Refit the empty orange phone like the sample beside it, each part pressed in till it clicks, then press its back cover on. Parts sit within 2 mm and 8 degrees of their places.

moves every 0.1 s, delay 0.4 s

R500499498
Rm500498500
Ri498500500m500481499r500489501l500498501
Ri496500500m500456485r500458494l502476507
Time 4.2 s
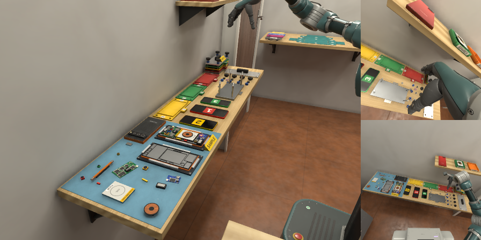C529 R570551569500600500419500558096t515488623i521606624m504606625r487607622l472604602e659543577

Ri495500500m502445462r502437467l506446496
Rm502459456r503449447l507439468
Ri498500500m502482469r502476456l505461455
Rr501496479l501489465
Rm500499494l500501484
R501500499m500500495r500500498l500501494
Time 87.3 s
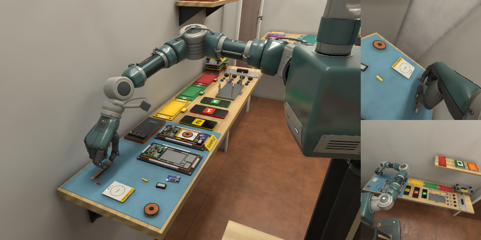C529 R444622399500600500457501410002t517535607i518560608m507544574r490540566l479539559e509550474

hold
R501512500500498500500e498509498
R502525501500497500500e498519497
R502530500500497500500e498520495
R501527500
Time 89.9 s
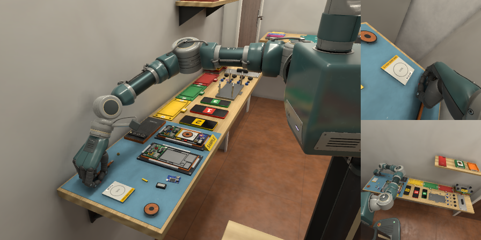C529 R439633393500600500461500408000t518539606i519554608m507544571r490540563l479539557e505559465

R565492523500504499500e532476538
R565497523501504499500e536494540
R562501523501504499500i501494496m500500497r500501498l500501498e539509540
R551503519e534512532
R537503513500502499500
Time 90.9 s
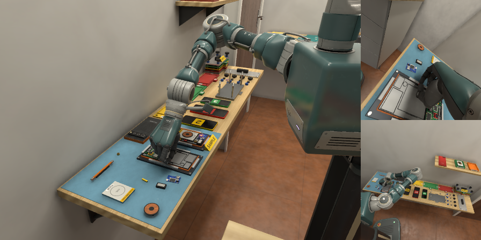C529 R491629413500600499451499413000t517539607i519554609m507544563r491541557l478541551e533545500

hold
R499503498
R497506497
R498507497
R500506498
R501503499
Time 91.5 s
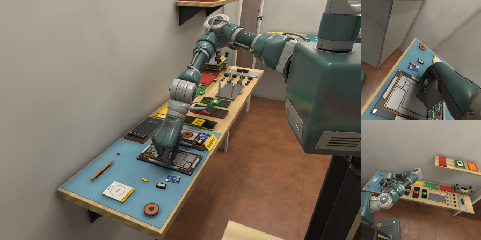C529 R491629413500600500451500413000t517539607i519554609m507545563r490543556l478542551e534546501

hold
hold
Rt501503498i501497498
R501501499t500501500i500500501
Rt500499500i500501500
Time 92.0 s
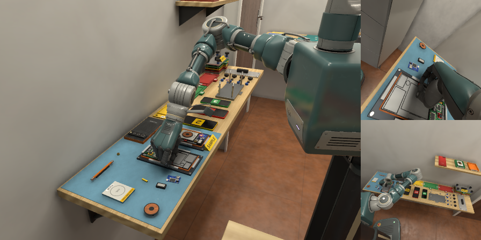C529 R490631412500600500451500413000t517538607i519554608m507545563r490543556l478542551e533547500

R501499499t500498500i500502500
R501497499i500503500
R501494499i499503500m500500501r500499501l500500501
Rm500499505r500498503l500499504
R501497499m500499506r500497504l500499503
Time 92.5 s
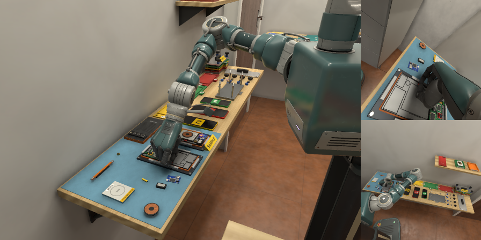C529 R490631412500600500451500413000t518538607i519553608m507545563r490543556l478542551e533547500

Rm500500506r500498506l501498505
Rm499501504r500500504l500500503
Rt500503500i500498500m499500506r500500506l501499505
R501501501t500505500i501495500r500500504
R501501502
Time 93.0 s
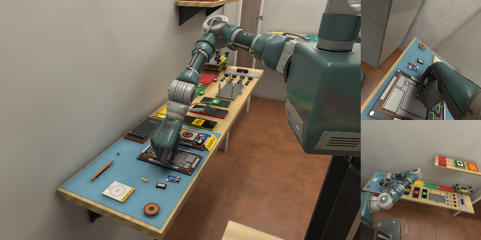C529 R490630412500600500451500413000t517536606i518557608m507544567r490541559l478541554e533546500

R502501503t500504500i501495500m500500501
R501501503t500499500i500499500
R499503501t501506496i501493496m500500499r500500498l500500499
R497505499t500503498i500496498m500500497r500500497l501500497
R501505498t501506497i501494497r500500497
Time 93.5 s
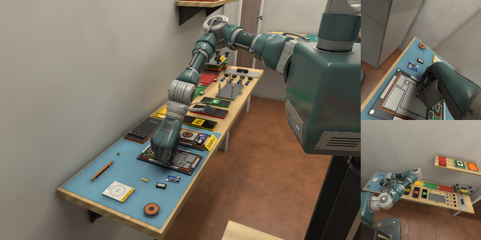C529 R490630413500600500451500413000t517540607i519554608m506544574r490540566l479539559e534546500

R504505500t500502499i500499500m500500497r500500497l501500497
R504513501m500500497r500500497l500500498
R502520502t500501499m500500497r500500497l500500498
R502520502i500500501m500500497r500501498l500501499
R502519502t500502501
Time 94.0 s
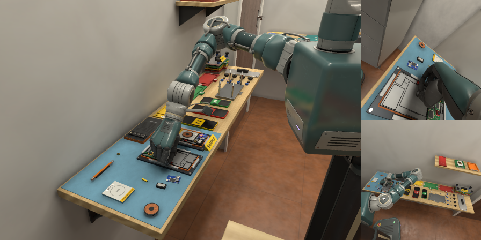C529 R489631414500600500451500413000t517541606i519551607m506544572r490540564l479539558e534547500

Rl500501500
Rm500500501
Rm500500501
hold
hold
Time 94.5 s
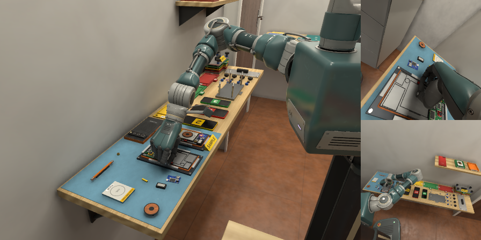C529 R489633413499600498451498413000t518539603i520551603m506544567r490541560l479540555e534548501

R503508502t500501502i499501505m500500501r500500501l500500501e499499499
R502495501t500498503i499505505m500500502r500500502l500499502e501491500
R495487494502502499500t499495502i498508504m500500505r500499505l500498503
R486483484501505500500t500495501i499508502m500500505r500499505l501499503
R475482471500507501500r500499503
R465482460500509501500l500500502
R464486461500510501500
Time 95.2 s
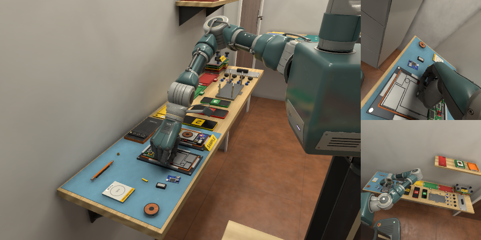C529 R490632414501600499451500413000t518539605i520552606m506544569r490541561l478540555e533546500

R472492469500508501500l500500501
R485497482500505501500t500501500e486497483
Re494498492
R500499498
hold
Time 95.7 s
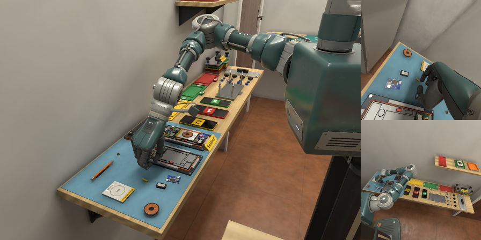C529 R475624400500600500440500420003t518534606i519560608m506544574r490540566l479539559e521544489

R500501499
R501509499500498500500
R502521499500495500500
R502528499500495500500
R501528500
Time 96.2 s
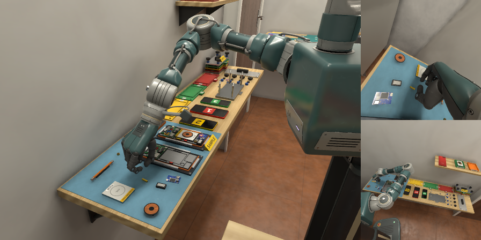C529 R471623395500600500436500423002t518535606i519560608m506544574r490540566l479539559e517543484

R501521500
R501512499
R501505499
Rt500499500i499501501
Rt500502499i500498500r500501500
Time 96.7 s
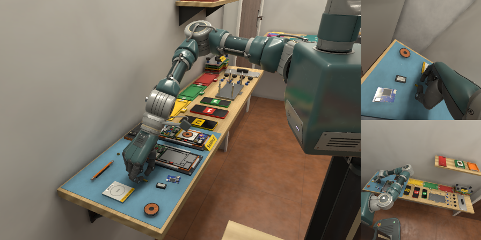C529 R471633395500600500441500419002t518535606i519560608m506544574r490540566l479539559e516549483

Rt501506497i501495498m500500497r500501498l500500498
Rt501508496i501493497r500500497l501500497
R502500500t501506498m500500497r500500497
R502498500t500502500i500498500m500500497r500500497l501501497
Rm500500497r499500497
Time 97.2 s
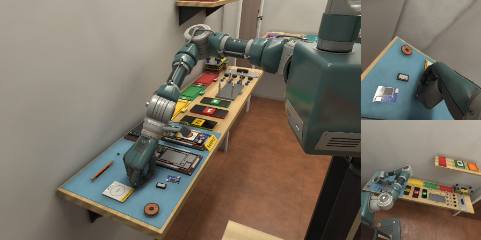C529 R471636395500600499441499419001t518535606i518559607m506544574r490540566l479539559e515552483

R501498499t500504499i501497500m500500497l500500498
Rt500504498i501496499m500500497r500500497l500500498
Rm500500497l500500498
Rt500505498i500495498m500500497r500501497l500501498
R501499499m500500497l500501498
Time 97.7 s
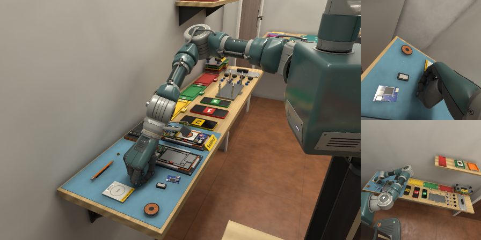C529 R472635396500600500441500419000t518539605i519556606m506544569r490540561l479540555e515551483

R501496499m500501498
R501493499t500506497r500501499l500501499
R505492506500499500500i501495497m500501499e504489504
R511493516500497500500e511489512
R520493530501495500500r499501499e523489525
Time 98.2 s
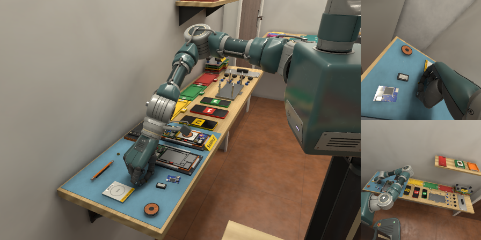C529 R472635395500600500441500419000t518539606i519555607m506544564r490541557l479540552e515551483

R528492541501493499500e533488533
R527491540501493499500e535489532
R521494531500494499500e530496525
R513498517e519505515
hold
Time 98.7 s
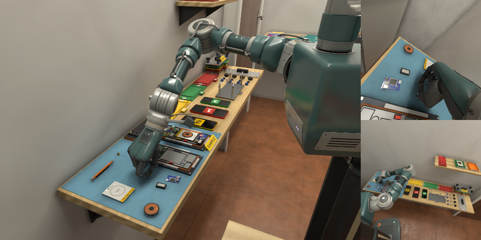C529 R476632402500600500444500417000t518539606i519555607m506545563r490542556l478541551e521547489

hold
hold
R500503499
R499507499
R499508499
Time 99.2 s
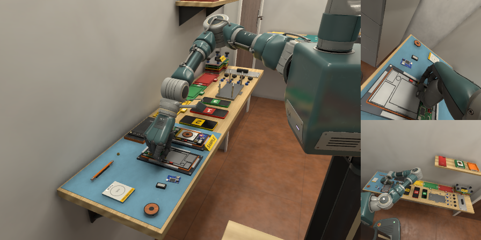C529 R485629416501600500450500413000t518539606i519555607m506545563r490542556l478541551e533545500

R500506499
R501503499
hold
hold
Rt500503499i500497499
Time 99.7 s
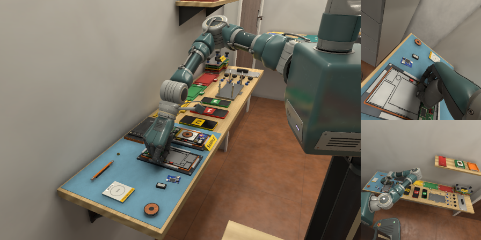C529 R484631416501600500450501413000t518539606i519555607m506545563r490542556l478541551e532546499

R501500499t500500501i500499500
Rt500499500i500501500
R501499499t500498500i500502500
R501496499
R502493499
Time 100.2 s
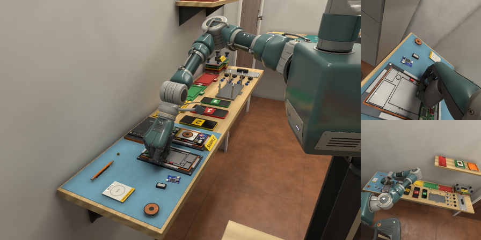C529 R484632416501600500450501413000t518539606i519555607m506545563r490542556l478541551e532547499

R502494499t500499500m500499505r500500503l500499502
Rt500499500m500499506r500499504l501498505
Ri500501501m500500506r500498508l500499504
Rm500500506
Rt500502501i500498501m500500506r500499505l501499504
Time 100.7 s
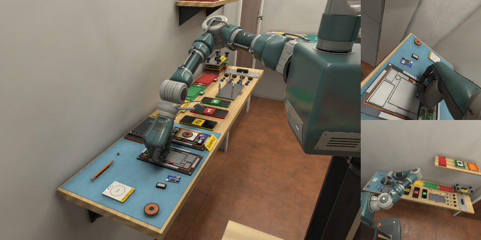C529 R484630416501600500450501413000t518537606i519557607m506545563r490542556l478541551e533546500

R501501500t500504500i500495500l501499504
R500501501t500504500i500495500
R500501502500500501500t500504500i501495500
R500501501t500503500
R499503500t500502498i500496498
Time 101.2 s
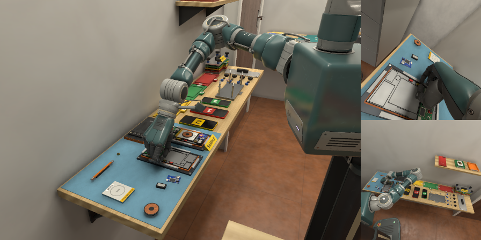C529 R484630416501600500450501413000t518537606i519557608m506544572r490540564l478540556e533546500

R497504499t500502498i500496497m500500497r500501498l500501498
R501504499r500500497l501500497
R505505500m500500497l501500497
R504513501i500498500m500500497r500500497l500500498
R502520501r500501498
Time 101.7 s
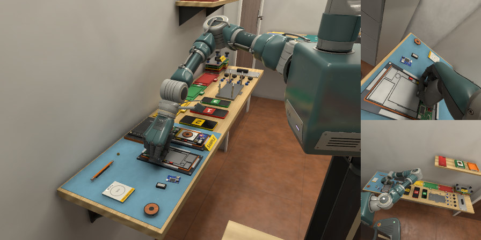C529 R484631417500600500450500413000t517541607i519552609m506544574r490540566l479539559e533546500

R501520502m500500498l500501499e495505497
R502519503t502513494i502491497e495504496
Rt504523487i503484493m500500499r500501499l501501499e498505499
Rt505528481i504480488m500500497r500501497l501501498
Rt505528482
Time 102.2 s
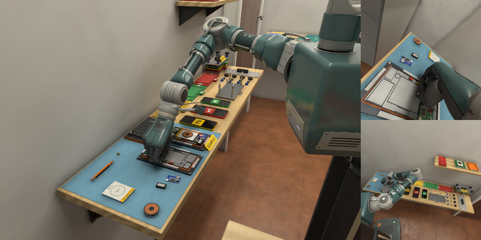C529 R483632416499600499450499413000t518539605i520551605m507544570r490540562l478539556e533548500

R502516503m500500497r500501497l500500498
R502506503m500500497r500501497l500500498
R501497502
R501497500i505479486m500501498l500501498
R502500497i505479483r500501499
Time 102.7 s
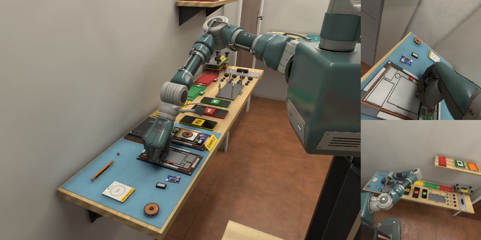C529 R483633416499600499450498413000t518539605i520550603m507544566r490542559l479541554e532547500

R502502498
R500505501
R500515502
R502524502
R503526502
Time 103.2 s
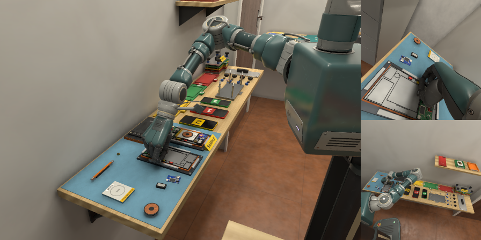C529 R483631417500600500450500413000t517542605i520550606m507545563r490543556l478542551e533546500

hold
Ri505479485
Rt505525484
R503522502i505480486
R503509501t504519490i503486491m500500502r500499502l500499501e498500498
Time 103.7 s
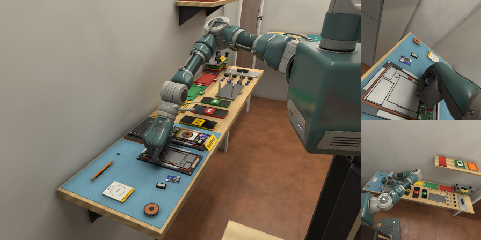C529 R483632417498600498450497413000t517541604i520549605m507545563r490543556l478542551e533548500

R503494500t501505498i500499499m500499504r500499504l501498505e502492501
R502486499502496499500t501495502i499508503m500497508r500497507l501497506e503490501
R501479498501493501500t501493501i499509502m499499509r500498507l501498507
R503477499t501494501i499507502r500499505
R502476499
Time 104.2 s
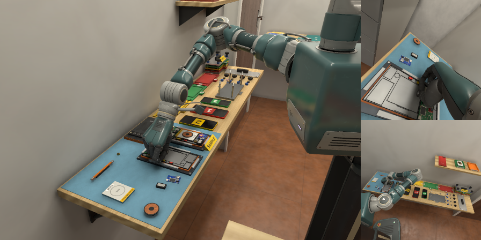C529 R483632417499600499450498413000t517541604i520549605m507545563r490543556l478542551e533547500

R501484499500499500500m500500502r500500502
hold
hold
hold
hold
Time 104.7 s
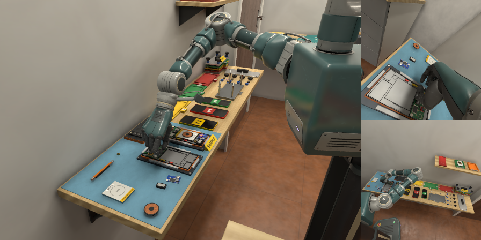C529 R483623417499600500456500410001t518535606i519559608m506544573r490540565l479539559e535543501

hold
R501507499t500505500i501495500
R500514500500501500500
R499520501i500495500
R499521500i500495499e495507498
R500514499t500502500i500497500e496504498
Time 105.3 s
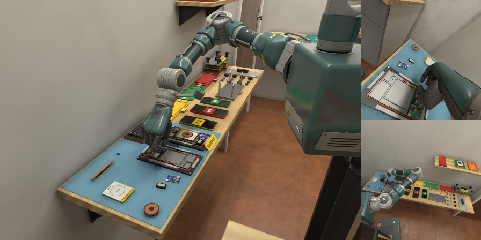C529 R483621417500600500456500410001t518535606i518559608m506543574r490540566l479539559e536542501

R501505499t500503500e498501498
Rt500501500i500499500
Rt501506496i502493495m500500499r500500499l500500499
R500500499t500502498i501496497m500500497r500500497l501500497
R500503499t500501499i500497499
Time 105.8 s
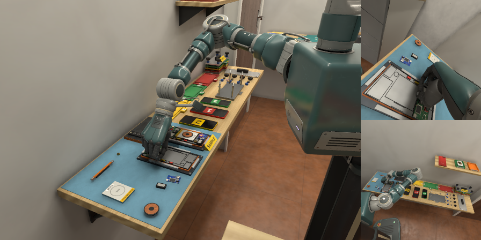C529 R482629417500600500456500410000t518540606i519553608m506543574r490540566l479539559e533545500

R501505499m500500497r500500497
R501506499m500500497r500500497l500501498
R501505499m500500497
R503503498m500501498r499501498
R505503498i500499499
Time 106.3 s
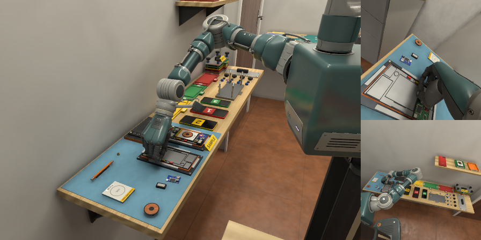C529 R482630417500600500456500410000t518540606i520551608m506543572r490540563l479539557e533545500

R505503498
hold
R502500499i500499500
R502499499t500501499
R502499499i500499500
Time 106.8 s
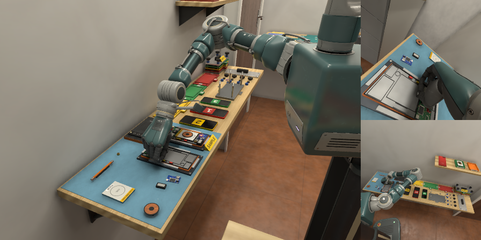C529 R483631417500600500456500410000t517540606i520551607m506544568r490541561l479540555e533546500

R501499499
hold
hold
hold
R502498499
